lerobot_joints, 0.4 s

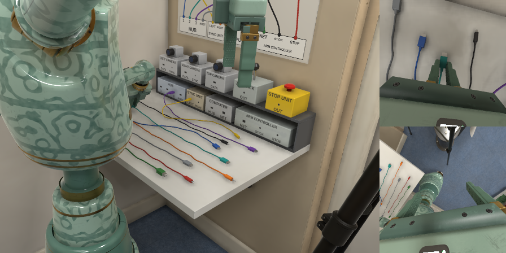R joints 141 64 -118 122 153 -115 92, 349 -297 451, 0 0 -100, 0 -100 0, 110. L joints -12 4 48 104 20 -109 113, 119 581 37, -27 41 -87, 83 56 1, 16. Torso joints 438. Base. Camera 205 -860 611, 11 90 -43, 99 -10 4
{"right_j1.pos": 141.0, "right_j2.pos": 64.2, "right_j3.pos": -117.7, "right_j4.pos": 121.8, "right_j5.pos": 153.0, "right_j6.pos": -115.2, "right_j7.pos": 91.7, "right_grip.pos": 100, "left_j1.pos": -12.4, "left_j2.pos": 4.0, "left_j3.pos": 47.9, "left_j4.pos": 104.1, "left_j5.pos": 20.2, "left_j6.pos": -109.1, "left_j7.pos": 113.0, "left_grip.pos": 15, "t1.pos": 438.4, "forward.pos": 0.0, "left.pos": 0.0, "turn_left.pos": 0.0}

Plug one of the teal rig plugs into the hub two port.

{"right_j1.pos": 140.8, "right_j2.pos": 64.3, "right_j3.pos": -117.7, "right_j4.pos": 121.9, "right_j5.pos": 152.8, "right_j6.pos": -115.0, "right_j7.pos": 91.6, "right_grip.pos": 100, "left_j1.pos": -17.7, "left_j2.pos": 9.2, "left_j3.pos": 48.1, "left_j4.pos": 110.6, "left_j5.pos": 29.4, "left_j6.pos": -108.1, "left_j7.pos": 99.2, "left_grip.pos": 0, "t1.pos": 439.4, "forward.pos": 0.1, "left.pos": 0.0, "turn_left.pos": 0.0}
